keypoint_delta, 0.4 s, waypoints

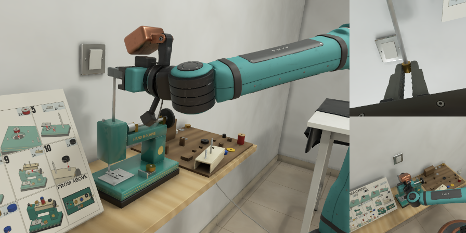R -131 92 692, -77 0 64, -64 0 -77, 13. Base. Camera 405, 2 27 96, 100 -7 0

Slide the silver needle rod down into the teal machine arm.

R500556501497500496504500504 B500500500
